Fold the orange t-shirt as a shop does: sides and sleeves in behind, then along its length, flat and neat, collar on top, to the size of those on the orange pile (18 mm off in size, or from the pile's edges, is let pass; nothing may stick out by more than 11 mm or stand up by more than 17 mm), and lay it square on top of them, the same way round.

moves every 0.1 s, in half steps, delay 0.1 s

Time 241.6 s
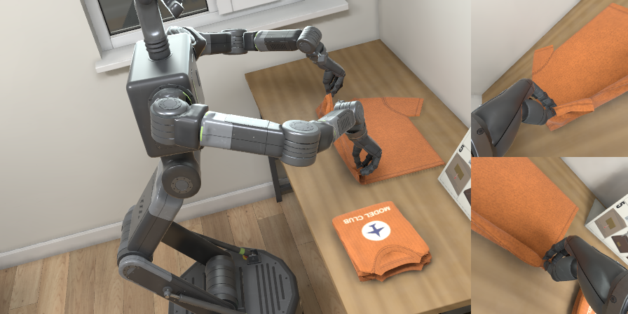C536 R549778590463593494591538516000t518549621i524560626m504553624r488551622l472552609e504699526 L542761678474597496405474484000t515460625i522450626m508450626r488453622l472451609e463714716

R518506502497500514500 L559528506499500510500
R516506501497500514500 L555534506499500508500
R515508501497500514500 L549538506499500508500
R513508500498500512500 L542540508499500508500
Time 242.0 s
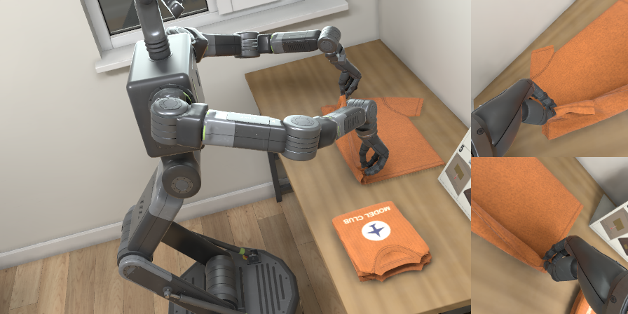C536 R553779591453588492587547515000t518549621i524560626m504553624r488551622l472552609e505700533 L555766680467594495407467484000t515460625i522450626m508450626r488453622l472451609e474715707

R510508501498500512500 L534542505499500508500
R508510501498500512500 L525540502500500506500
R504510499499500510500 L517538500500500506500
R503508499499500510500 L511536499501500504500
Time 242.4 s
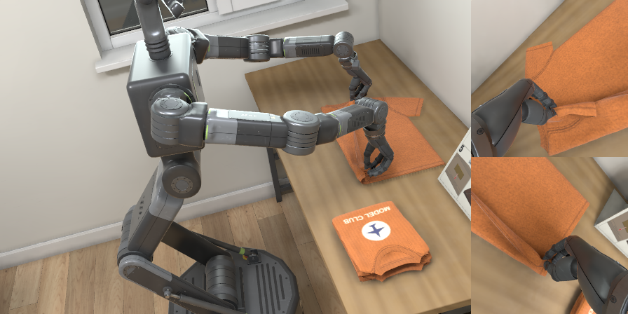C536 R555782591445583490582555514000t518549621i524560626m504553624r488551622l472552609e505703542 L562775681461592494409460485000t515460625i522450626m508450626r488453622l472451609e481715697

R501506498499500508500 L506532500501500504500
R498506499500500506500 L502528501501500504500
R499504497499500504500 L501520498
R498500499499500504500 L499510497499500502500
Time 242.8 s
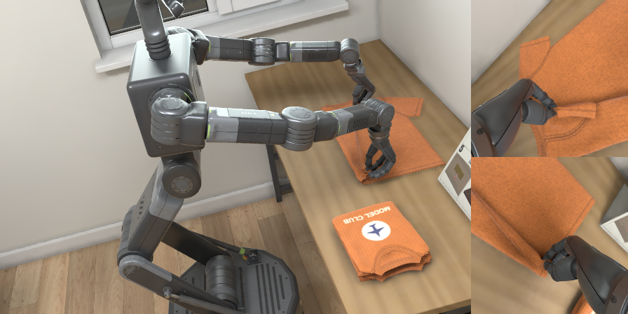C536 R556783591440580490579560514000t518549621i524560626m504553624r488551622l472552609e504705550 L564782682457590493411457485000t515460624i522450626m508450626r488453622l472451609e485715691

hold
R496498499
hold
hold
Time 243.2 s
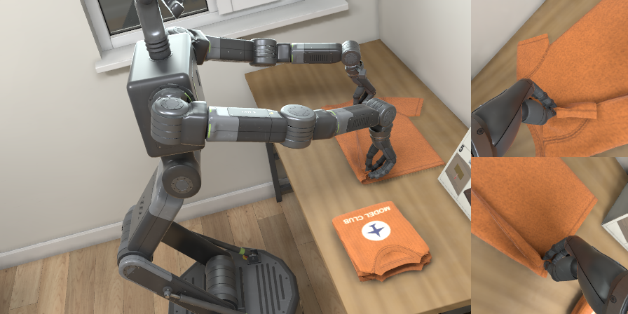C536 R556784591439578490577562513000t518549621i524560626m504553624r488551622l472552609e503705553 L564784682456590493412456485000t515460624i522450626m508450626r488453622l472451609e486716689

hold
hold
R496496499
hold
hold
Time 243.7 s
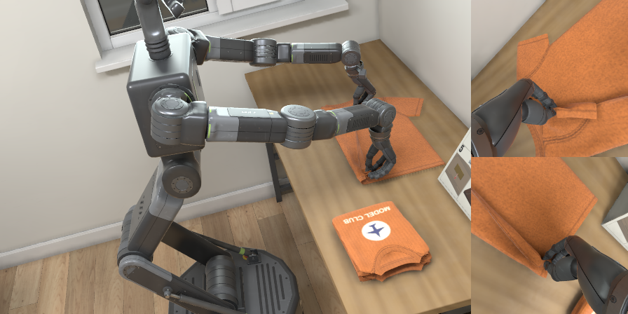C536 R556784591439579490577562513000t518549621i524560626m504553624r488551622l472552609e503705552 L564784682457590493411456485000t515460624i522450626m508450626r488453622l472451609e486716689

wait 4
L494490498501500498500
L492482497
L489474496501500496500
L485472495501500496500
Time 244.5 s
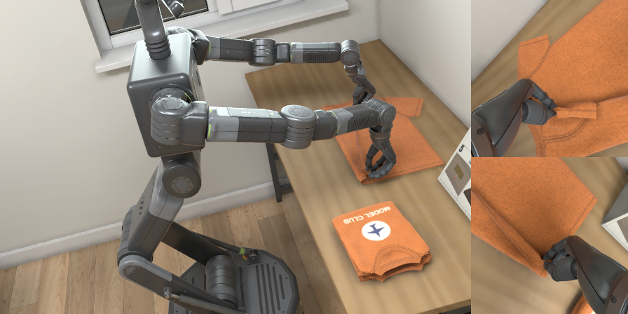C536 R556784591439579490577562513000t518549621i524560626m504553624r488551622l472552609e504705552 L563782682457590493411457485000t515460624i522450626m508450626r488453622l472451609e485716691

L479470495500498494500
L477470494500498494500e476498538
L472472495500500494500
L469476492502500494500
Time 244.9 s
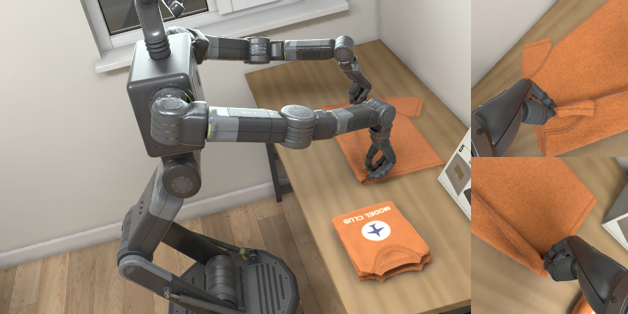C536 R556784591439579490577562513000t518549621i524560626m504553624r488551622l472552609e504705552 L560777681461592493410460484000t515460624i522450626m508450626r488453622l472451609e480716698

R497496497 L467482491501500496500
L471490492
R497498497 L489506496499500504500
L507520498497500508500
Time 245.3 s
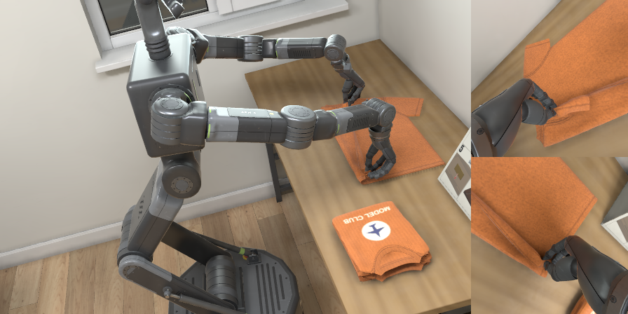C536 R556783591439579490577562513000t518549621i524560626m504553624r488551622l472552609e504705552 L555774680464593494408463484000t515460625i522450626m508450626r488453622l472451609e475717704

L517530500499500510500
L518530502499500510500
L515526501499500508500
L511522499499500508500
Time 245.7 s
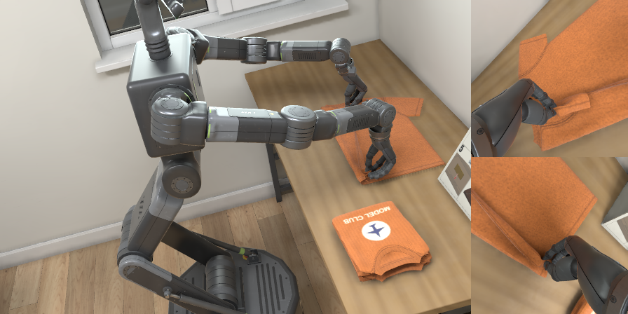C536 R556784591439579490577562513000t518549621i524560626m504553624r488551622l472552609e504705552 L557780680458590493411457485000t515460624i522450626m508450626r488453622l472451609e479717699

L506516500
L504512499499500504500
hold
hold
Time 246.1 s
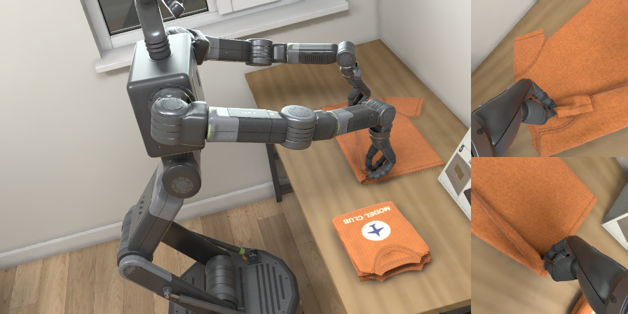C536 R556784591439579490577562513000t518549621i524560626m504553624r488551622l472552609e504705552 L559784680454588492413453485000t515460624i522450626m508450626r488453622l472451609e483717693

hold
hold
L498498499
hold
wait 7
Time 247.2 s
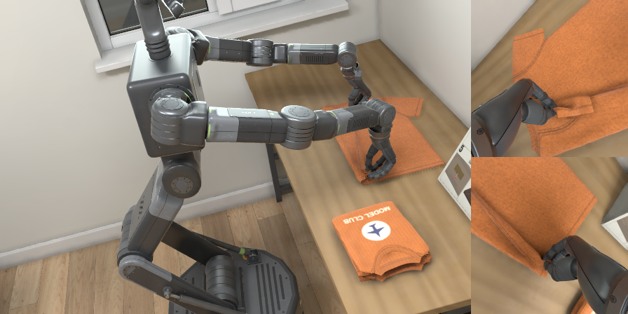C536 R556784591439579490577562513000t518549621i524560626m504553624r488551622l472552609e504705552 L559784680454588492413453485000t515460624i522450626m508450626r488453622l472451609e483717693

L497484497501500498500
L494472498502500494500
L488458498503500492500
L482454498503500491500
L479448495502502488500
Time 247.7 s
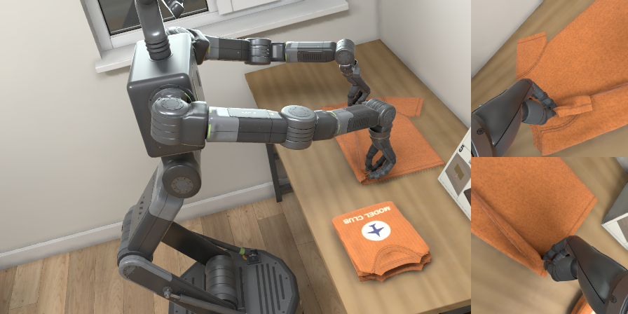C536 R556784591439579490577562513000t518549621i524560626m504553624r488551622l472552609e504705552 L558780680457590493412456485000t515460624i522450626m508450626r488453622l472451609e481717697

L473446493502502488500
L461446491502500488500
L450448491502500488500e457488553
L442452491503500486500
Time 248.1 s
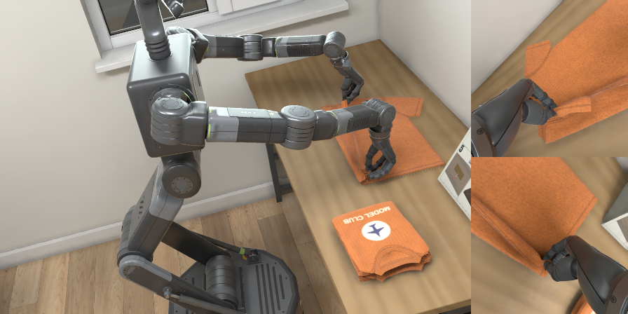C536 R556784591439579490577562513000t518549621i524560626m504553624r488551622l472552609e504705552 L553770679464593495408464484000t515460624i522450626m508450626r488453622l472451609e474716706

L436460489503500486500
L434470488501500485500
L436476489500500487500
L443484489501500490500
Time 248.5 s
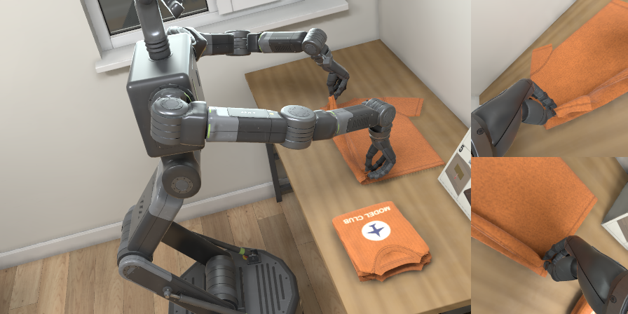C536 R556784591439579490577562513000t518549621i524560626m504553624r488551622l472552609e504705552 L542762677474597496405474484000t515460625i522450626m508450626r488453622l472451609e463714716

L449488489501500492500
L458492492501500492500
L466494495502500494500
L479496495501500496500
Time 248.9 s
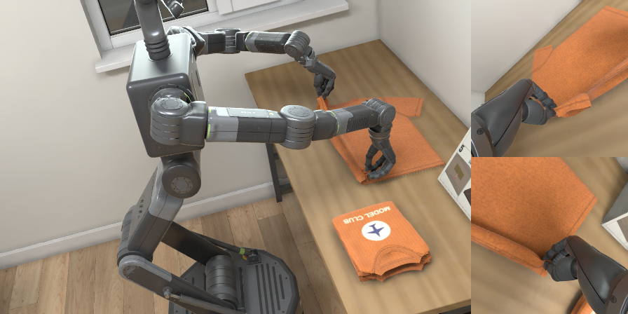C536 R556784591439579490577562513000t518549621i524560626m504553624r488551622l472552609e504705552 L532760676481598497403481484000t515460625i522450626m508450626r488453622l472451609e455713721

hold
hold
hold
L498498499
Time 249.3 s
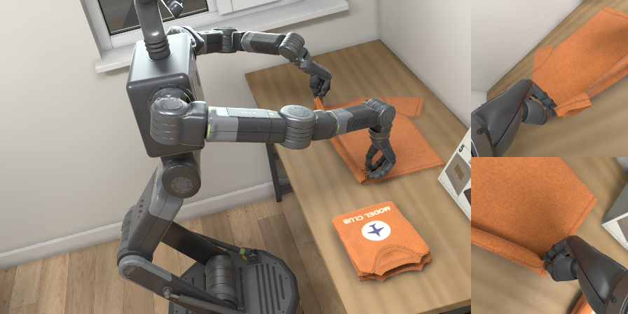C536 R556784591439579490577562513000t518549621i524560626m504553624r488551622l472552609e504705552 L530760675483599498403483483000t515460625i522450626m508450626r488453622l472451609e453713723

L498498499
hold
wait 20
L506502500499500502500
L516506501499500504500
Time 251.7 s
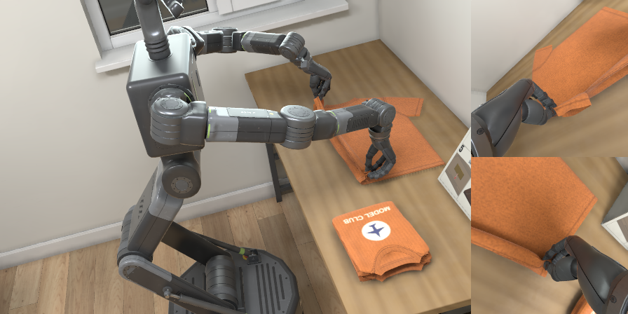C536 R556784591439579490577562513000t518549621i524560626m504553624r488551622l472552609e504705552 L530760675483598498403483483000t515460625i522450626m508450626r488453622l472451609e453713723

L525510502498500506500
L531514502500500506500
L537518504499500508500
L540522505499502510500
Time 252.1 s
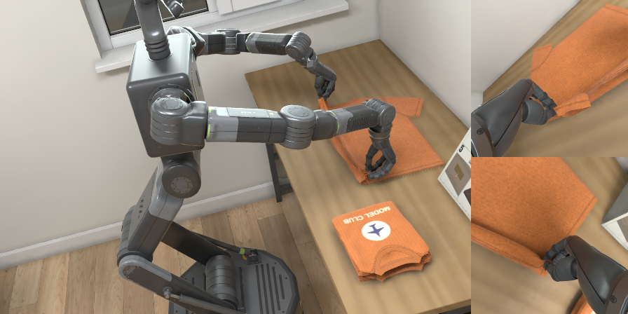C536 R556784591439579490577562513000t518549621i524560626m504553624r488551622l472552609e504705552 L534763676479598497404479484000t515460625i522450626m508450626r488453622l472451609e456714720

L543524504499500510500
L545526505498500512500
L545530505497500514500
L546532507499500515500
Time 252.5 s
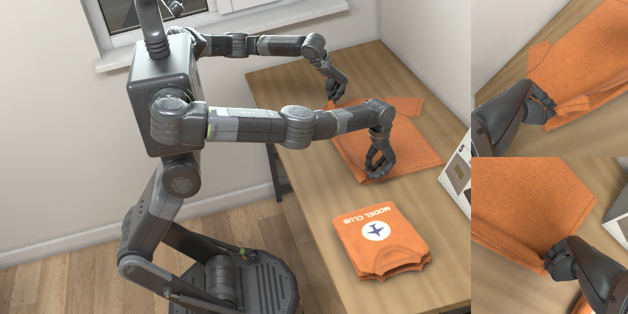C536 R556784591439579490577562513000t518549621i524560626m504553624r488551622l472552609e504705552 L543768678471596495406471484000t515460624i522450626m508450626r488453622l472451609e464716714

L543534504499500515500
L540534505499500515500
L537534504498500512500
L535532503498500512500
